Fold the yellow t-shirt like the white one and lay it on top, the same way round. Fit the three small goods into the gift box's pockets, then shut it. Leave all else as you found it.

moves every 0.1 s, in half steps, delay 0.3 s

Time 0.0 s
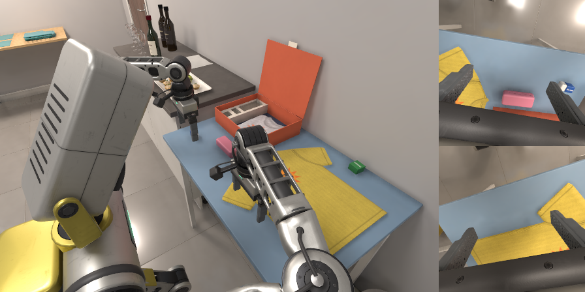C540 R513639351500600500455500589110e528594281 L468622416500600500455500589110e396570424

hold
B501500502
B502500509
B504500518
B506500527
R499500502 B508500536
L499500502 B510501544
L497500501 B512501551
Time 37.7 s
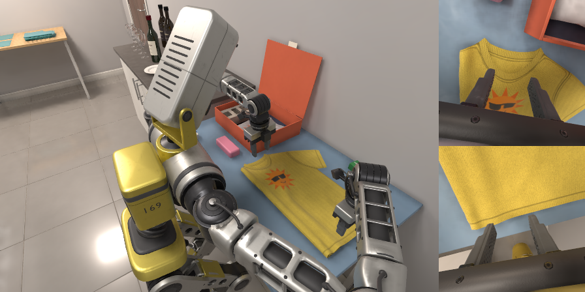C540 R586658345508600505586491551049e553608278 L537658429508600505586491551051e488604482

R533514520495500507500 L532514518495500507500
R526516516 L525514513497500503500
R523518514 L521516512
R521520512 L519520511
R519524511 L518524510
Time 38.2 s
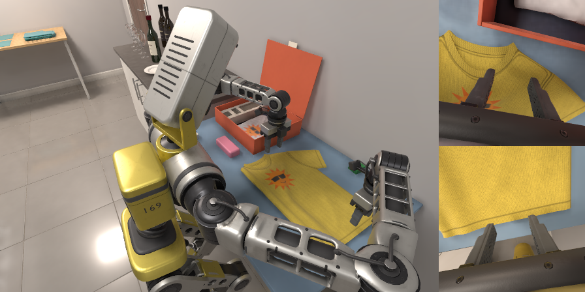C540 R598661352500600499586501551049e561609291 L549661435500600500586500551051e492608480

R518526510 L516526508
R514526509 L513526507e506508496
R509522505 L507524505e506504496
R503518503 L504520501
R501514503 L502514501
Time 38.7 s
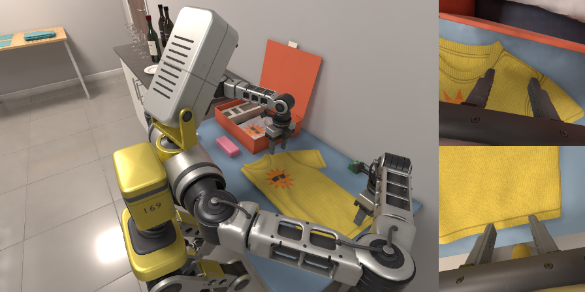C540 R603668355500600499586500551049e563611296 L554667438500600500586500551051e494611478

R502508501 L502508501
R500504500
hold
hold
hold
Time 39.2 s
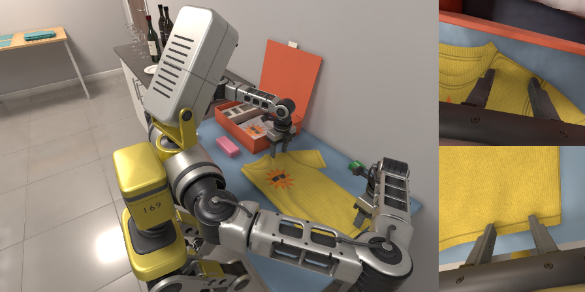C540 R604672356500600500586500551049e563612297 L554672438500600500586500551051e494612478

R500502500 L500502500
R500504500 L500504500
R500508500 L500506500
R500508500 L500508500
R500508500 L500508500
R500506500 L500506500
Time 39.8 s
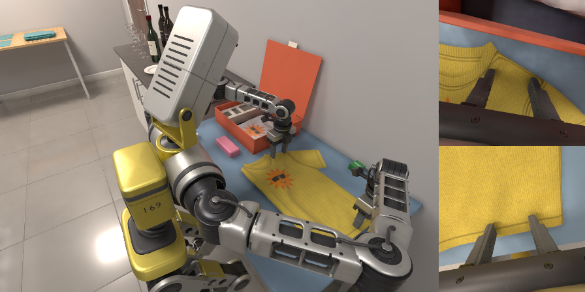C540 R604673356500600500586500551049e563612297 L554672438500600500586500551051e494612478

R500508500 L500506500
R500508500 L500508500
L500508500
R500508500 L500508500
R498508499499500502495 L498508499500500500493
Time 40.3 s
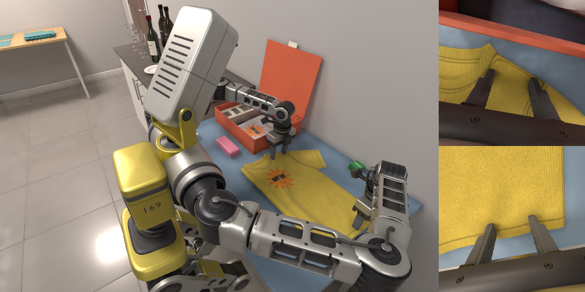C540 R604674356500600500586500551049e563613297 L554674438500600500586500551051e494613478

R497508497 L494508498
R495508496499500502493 L493508495500500500490
R493508495 L493508495
R491508495500500500494 L495508496500500500496
R491506495 L493508495
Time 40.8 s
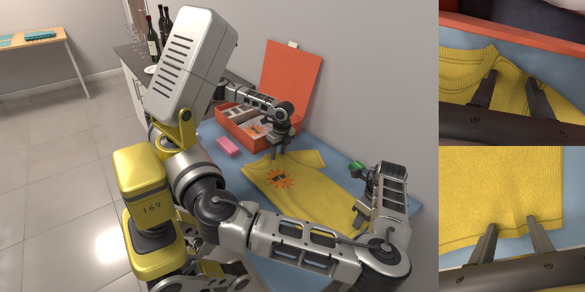C540 R604674356500600500586500551037e563613296 L554674438501600499586500551036e494613478

R494508494499500502494 L492506497499500502494
R492508493 L491508497
R491508495499500502494 L493508495500500500494
R491508495 L493506495
R493508495499502502494 L493508495502500501494
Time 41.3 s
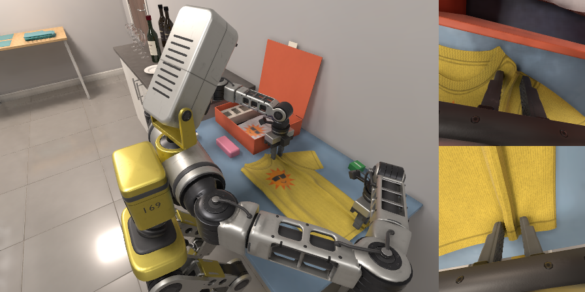C540 R602674355500600500586500551025e562613295 L552674437500600499586500551026e493613479

R491508495 L491508495
R491508495499500502493 L491508495499500502493
R490508492499500502493 L491508497499500502493
hold
R495508496 L494508498
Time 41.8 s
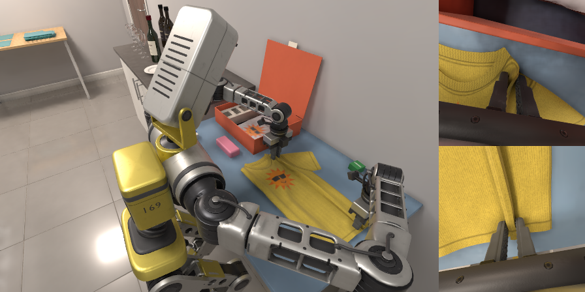C540 R600674354500600500586500551005e561613293 L551674436501600500586500551005e493613479

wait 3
R497506497
L497506501
R497502497 L497502501
R497496497499498502500 L496498501
R497490497 L496490501
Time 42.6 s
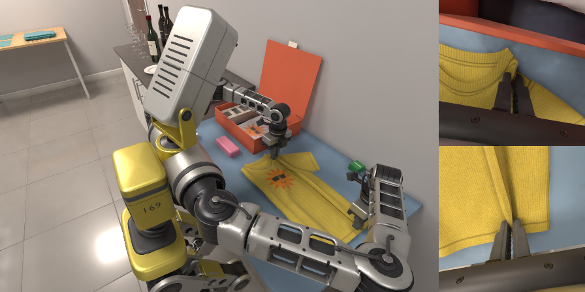C540 R599674353500600500586500550005e561613292 L550674435501600500586500551005e493613479

R497482497 L496482499
R495476496 L494476498
R494472494 L493472495
R486466491 L487464493
R481458487 L482458490
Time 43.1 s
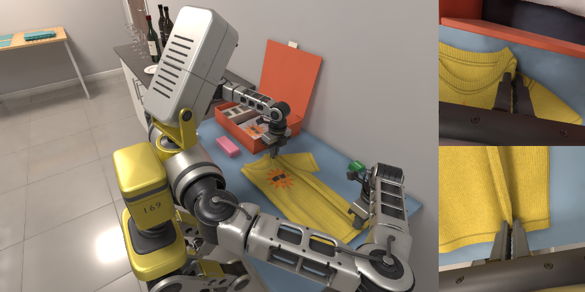C540 R599671352499600500586501551005e561612291 L549671435500600500586500551005e492612480

R476452485 L476452485499500502500
R472450484 L472450484
R470450483 L470450483
R470454483 L470454483
R471456481 L469456481
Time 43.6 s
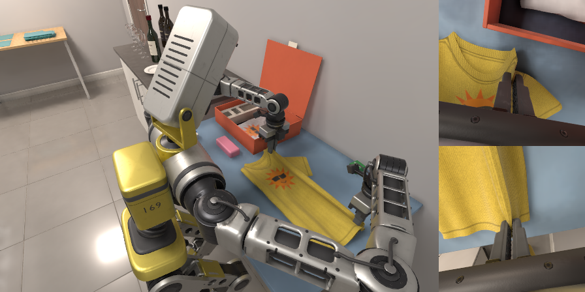C540 R594660349500600500586500551005e558608286 L544660432500600499586501551005e490607481

R467460480 L467458480e494470498
R465460479 L465460479
R463462479 L463462479
R463464479 L463466479
R465468479 L465468479
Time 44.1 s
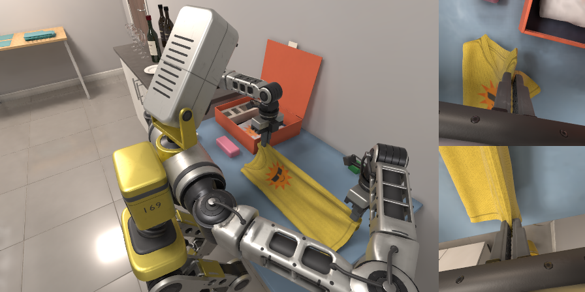C540 R585648344500600500586500551005e553606280 L536648427500600500586500551005e488600481

R469472481 L469470481
R472474482 L472474482
R474476484 L474476484
R474478484 L473478486
R475480487 L475480487
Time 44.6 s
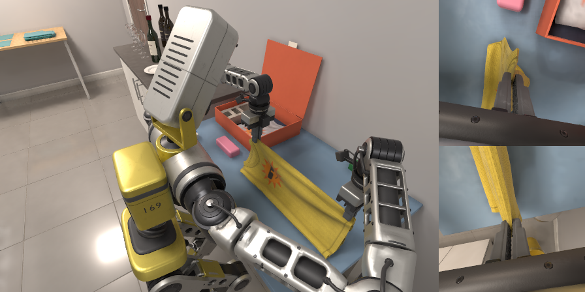C540 R576639339500600500586500551005e549605275 L526639422500600500586500551005e487595481

R479484488 L479484486
R484486490 L483488488
R488490492 L488490492
R491494495 L491494495
R495498496 L494496498
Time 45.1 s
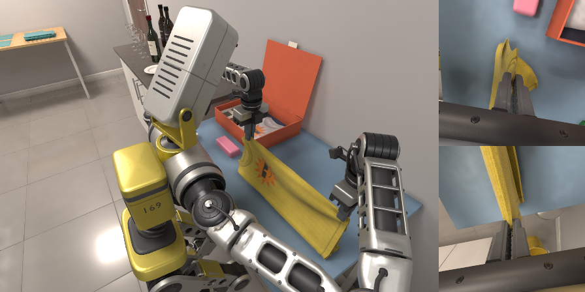C540 R570634335500600500586500551005e546604272 L520634418499600500586501551005e486592481

hold
R498500499 L500500500
hold
hold
hold
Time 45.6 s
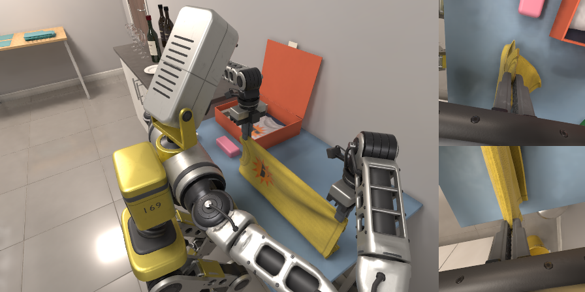C540 R568632334500600500586500551005e546604271 L518632417499600500586501551005e486591480

hold
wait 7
R502502501 L500502500
R504506501497500501500 L502506501
R505510504 L506510502499500502500
R507512505499500504500 L507512505499500504500
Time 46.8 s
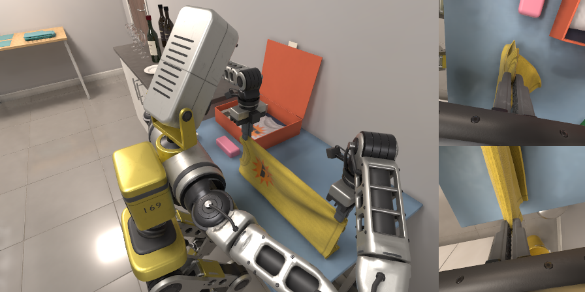C540 R568633334499600500586501551005e546604271 L518633417499600499586501551005e486591480

R511514506499500504500 L509514505499500504500
R514516509497500503500e509496510 L513516507499500504500
R516516510497500503500e511494512 L514516509499500504500
R516514510498500506500e511496512 L516514510497500503500
R518512510497500508500 L518514510496500505500
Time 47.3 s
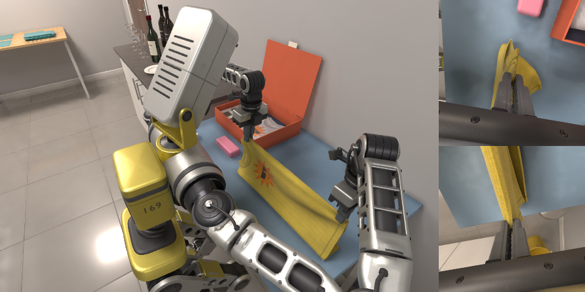C540 R570636335497600498586504551005e548604273 L520636418496600498586504551005e487594481

R521510512495500507500 L521512512495500507500
R523512514495500507500 L523510514495500507500
R523512514495500507500 L523512514495500507500
R523514512495500507500 L523514514495500509500e505506498
R521516512495500507500 L521516512497500509500
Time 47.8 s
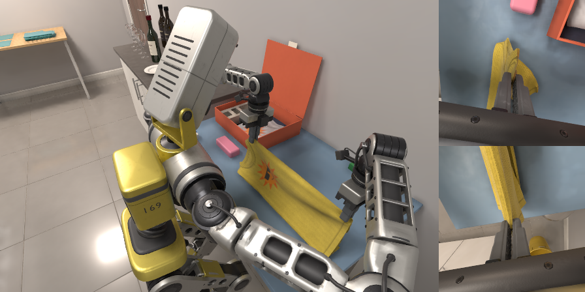C540 R576640339490599494585511551005e552604278 L526640421491599495586510551005e488598481

R519520511495500509500 L519520511495500509500
R519524511495500509500 L519524511495500509500
R519526511493500508500 L519526513495500509500
R519528511493500508500e515494529 L519528511494500511500
R519526511494500511500e515490531 L518528510494500511500
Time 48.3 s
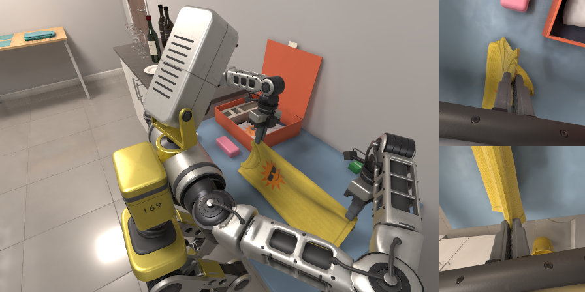C540 R581644342482598490584520550005e557604285 L531645425483598490584520550005e490601480

R518524510495500509500e515494531 L518526510495500509500
R518526510495500507500 L518526510495500507500
R518526510497500508500 L518526510495498507500
R518528510495500507500 L518528510495500507500
R516528510496500505500 L518526510496500505500
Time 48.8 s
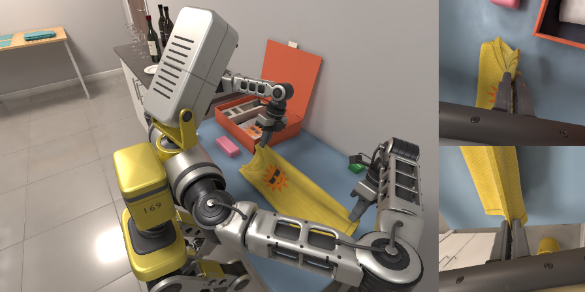C540 R586652345474595484582530549005e561603293 L536652427474595485582530549005e493606479

R516526510496500505500 L516526510496500505500
R516524510496500505500 L516524510498500506500
R516522510496500505500 L516522510498500506500
R518518510499500504500 L516518510499500504500
R518516510499500502500 L518516510499500502500
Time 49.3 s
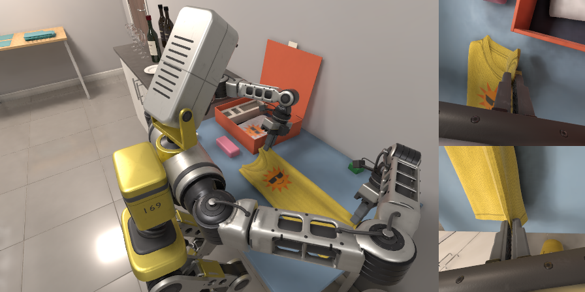C540 R591659347468593481580537547005e564606301 L541659430468593482580537548005e496611476

R518514510 L518516510
R518512510 L518514510
R516512510 L516512510
R514514507 L514512509
R513514507501500498500 L513512507501500498500
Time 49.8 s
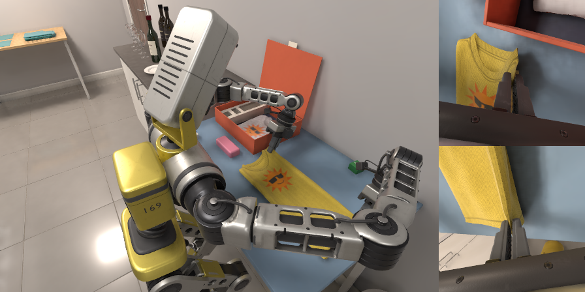C540 R595663350466592480579539547005e566608307 L545663433466592481579539547005e498613474

R513514507 L513514507
R511512506501500496500 L511514506501500498500
R509512505 L509514505
R509512505 L507512505501500496500
R507512505503500499500 L507510505
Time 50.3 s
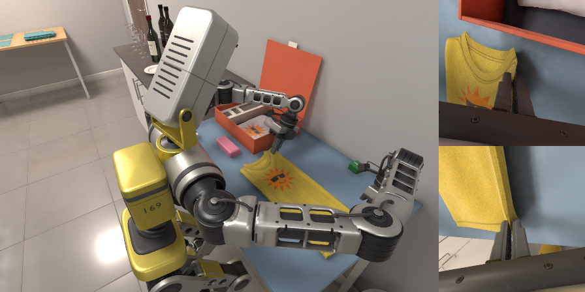C540 R599667352468593480580538547005e567610311 L549667435467593481580538547005e500615472

R503510503 L505508504
R502506501501500498500 L502506501503500499500
R502504501 L502504501
hold
hold
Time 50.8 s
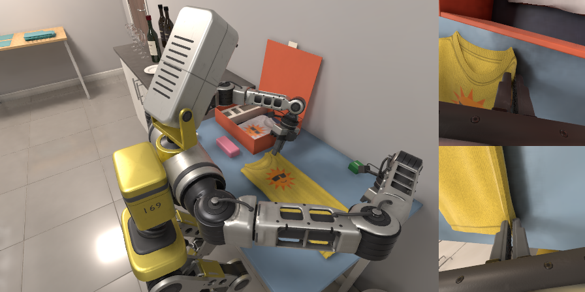C540 R600670353469593481580536548005e567611312 L550670436469593482580536548005e500616472

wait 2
R500498500500500500510 L500500500500500500509
R502498501
R501498503500500500508 L502498501497500501516
R503498503 L504498501
R503496503503500499507 L505498504498500499507
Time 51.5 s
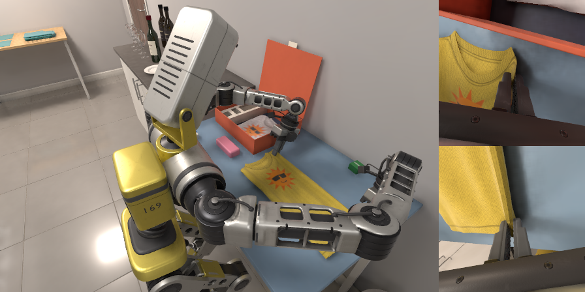C540 R600670353469593481580536548015e567611312 L550670436469594483580535548014e500616472

R507494505 L507494505
R509492505501500498506 L509492505501498498506
R514490507 L513488507
R516486508501500498505 L516484510501500498505e509482493
R512482508503500497500 L514480507503500497500
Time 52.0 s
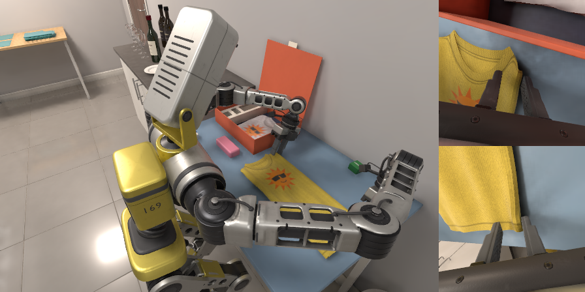C540 R602669354470594482580535548036e567611313 L552669437469593481580536547036e501616471

R509478505505500493503 L509480505505500493503
R506472502507500487500 L505474504507500487500
R505468504510500482503 L505468504510500482504
R503462503511500481500 L504462501511500481500
R502460501510500482500 L502460501510500482500
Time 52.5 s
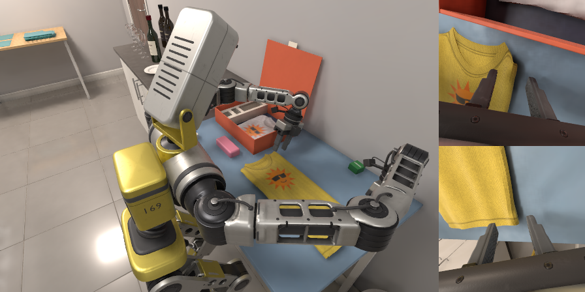C540 R605664356473595484582531549044e567608313 L555664438473595484582531549044e501611471

R502462501509500486500 L501460503509500486500
R502466501508500488503 L500466500508500488500
R500476500505500491500 L500476500505500491500
R498484499504500495500 L500484500502500494503
R500492500 L500492500501500498500
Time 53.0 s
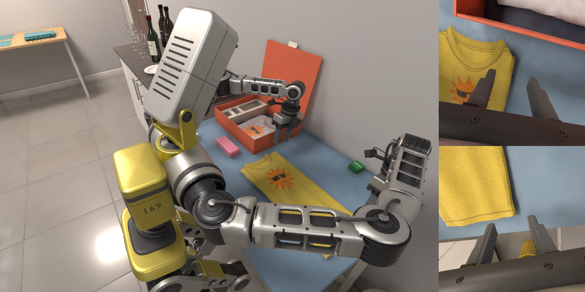C540 R606654356489599494585513551050e565604304 L556654439489599493585513551048e497605475

hold
hold
hold
hold
hold
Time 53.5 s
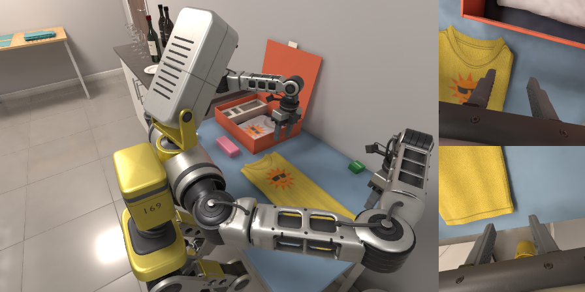C540 R606651356492600496586509551050e564603303 L555651439492600495585509551048e496604475

hold
hold
R497500503500496500500 L496500492500496500500
R493500508501490498500e500494500 L493500485501490498500
R491500514501482498500e499492502 L488500474503482499500
R487500519502476501500 L485500465503476499500
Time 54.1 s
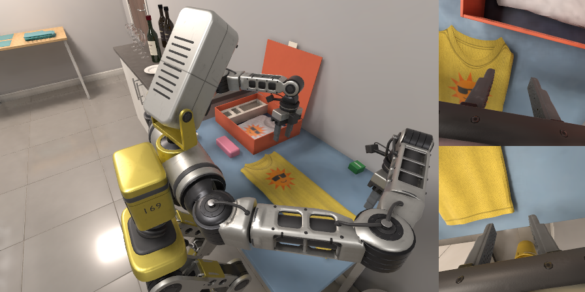C540 R605651357492600496585509552050e564603303 L555651438492600495585509552051e496604475

R483502524502470501500 L482500455501470498500
R481500525502466501500 L479500452501466496500
R480500527502464501500 L479500450503464497500
R480502527504464501500 L479500450503464499500e508484488
R480502527504464501500 L481502451501464498500
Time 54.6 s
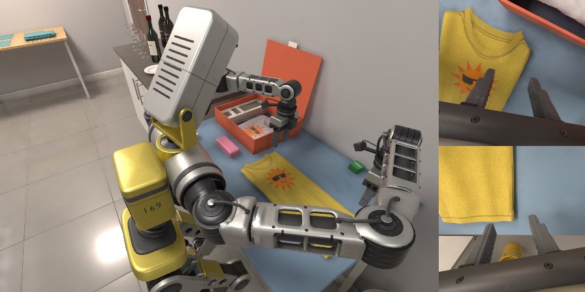C540 R601651362494600496570508571050e565602305 L551651428496600495570506571051e496603475

R480502527502466501503 L482502454501464498500
R482502528502466501500 L482502455503464499500
R482502526502464501500 L484502456503464499503
R481502523504464501500 L486502457501464496500
R481502523504464499500 L487502457501464496500
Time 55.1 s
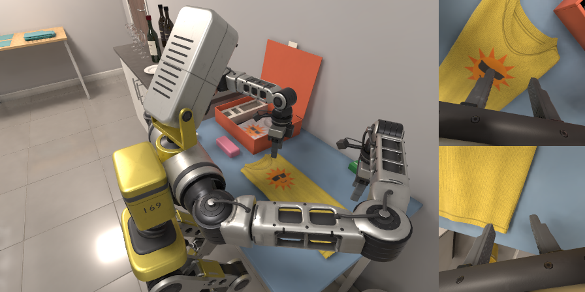C540 R596651369494600496543506590053e566602308 L546651416499600497543503590051e499600472

R482504526504464499500 L489502460503466499500
R482504526502466501500 L491504461503466499500
R483504524502466501500 L491504461501464498500
R483504524502464501503 L492502463501464498500
R483504524502464501500 L496502465503464497500
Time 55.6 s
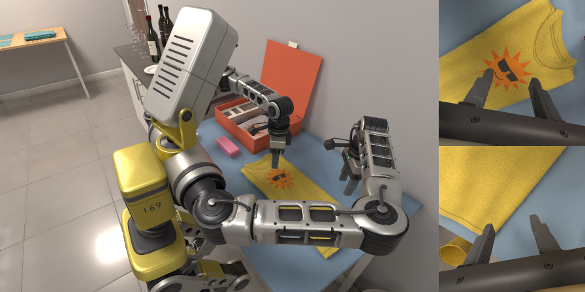C540 R591652376495600497511504599053e566603311 L542652404502600499511500599054e503597466

R484504522502466501500 L497504467503464497500e515484469
R484504522504468501500 L497506467501468498500e512484472
R484504522502472501500 L498506470501472498500e511490474
R484508522502480501500 L500508470501480498500
R484512522502486501500 L500510470500486500500
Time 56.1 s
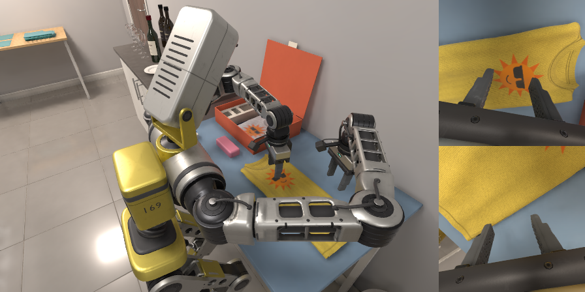C540 R587653382496600498478501598056e567604315 L541653395504600502479499598054e507594458

R484516522500488500500 L502514471500488500500
R484518520499490502500e502498520 L502518471499488497500
R486522521499490502500e501504515 L502522471499490497500
R487524519502490501500e502510513 L502524471500490500500
R485528518502488501500 L503528473500490500500
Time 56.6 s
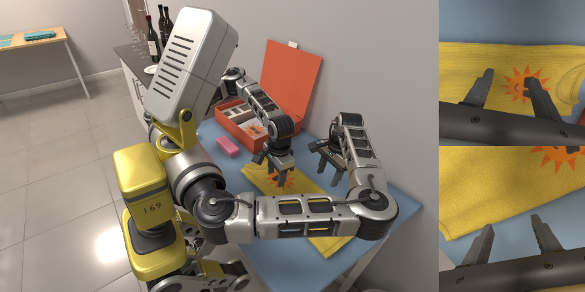C540 R582657388495600497464501593056e568605319 L541656387505600503464499593054e510595451

R485528518500488500500 L502528475499490497500
R486528521499490502500 L504528476499488497500
R488528517499490502500 L506528477500488500500
R491526514500490500500 L507526481500492500500
R492522512500492500500 L505522487499494497500
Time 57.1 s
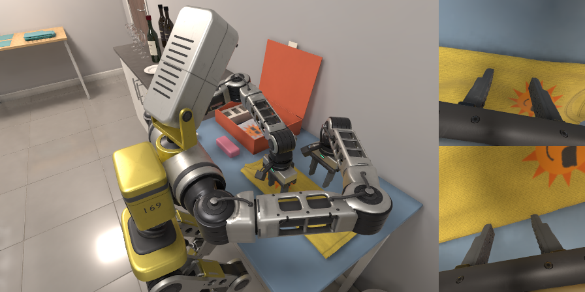C540 R579664393494600497455500589056e568608324 L542664380506600504455499589054e513598445

R493514508 L503514491499496497500
R496508505502498501500 L502508494500496500500
R499504504 L501504496
R499502502500498500500
hold
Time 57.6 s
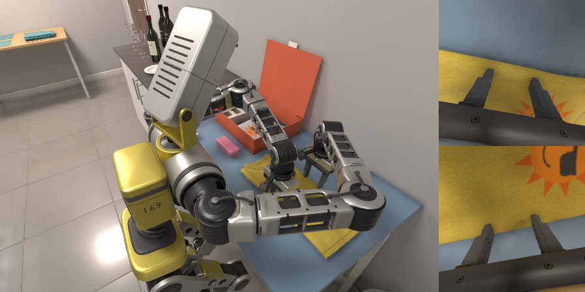C540 R577669396494600497450500586056e568611326 L543669376506600504449500586054e515601441

hold
R501502498 L500502500
R501508498 L499508502
R500516500 L499516502
R500520500 L502518501
R500518500 L503518499
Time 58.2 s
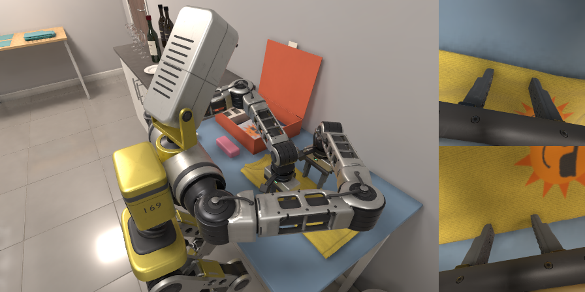C540 R577669396494600497449500586056e568611327 L543669376506600504449500586054e515601441

R500514500500500500497 L500514500
R498510499500500500496
R498510499
R498508499500500500503 L500502500
L500504500
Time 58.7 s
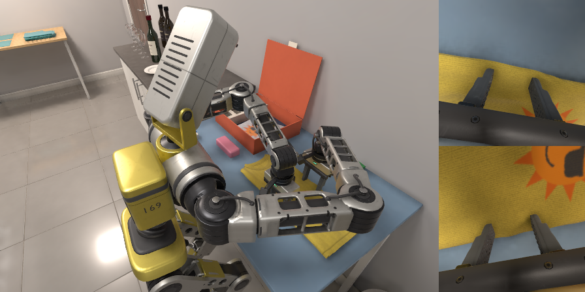C540 R577673396494600497449500586052e568613327 L543673376506600504449500586054e516603440

L500506500
hold
L500506500
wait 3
R501510498499500502493 L500506500500500500494
hold
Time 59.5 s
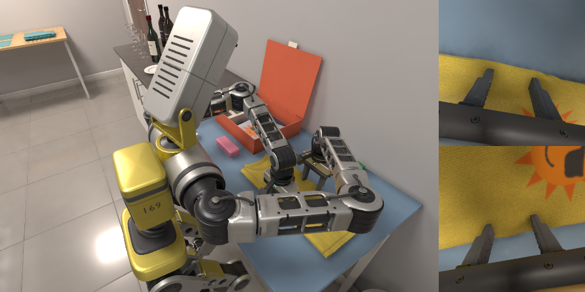C540 R576673396495600497449500586055e568613327 L543673376506600504449500586054e516604440

R498508499499500502493
R498508499
R498508499499500502492 L500506500500500500492
hold
R498508499499500502493 L502506501499500502493
hold
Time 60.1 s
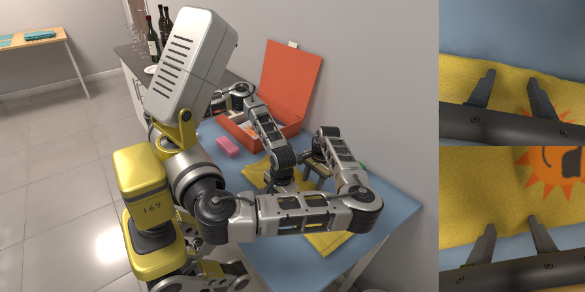C540 R577673396495600497449500586040e568613327 L543673376506600504449500586040e516604440

R500508500499500502493 L500506500500500500493
hold
R499508497500500500492 L500508500500500500492
hold
R501508498499500502494 L502506501500500500494
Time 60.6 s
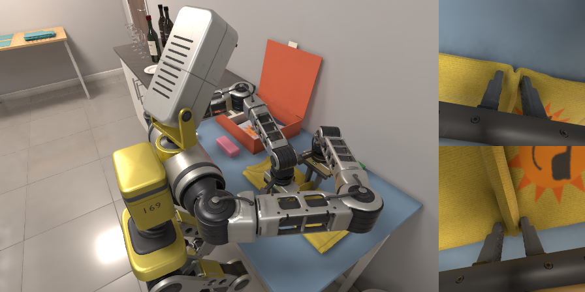C540 R576673396494600497449500586027e568613327 L543673376506600504449500586027e516604440

hold
R498508499499500502493 L500506500500500500493
R498508499500500500493 L500508500500500500493
hold
L500506500
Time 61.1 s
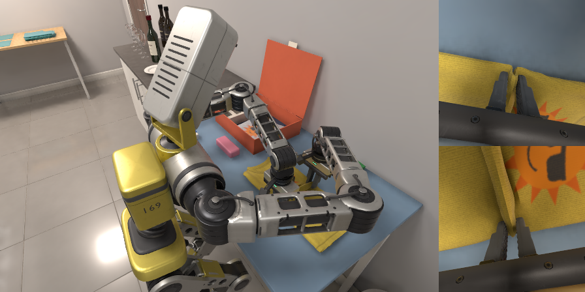C540 R576673396494600497449500586008e568613327 L543673376506600504449500586008e516604440

R500510500
hold
R500508500499500502500
L500508500
hold
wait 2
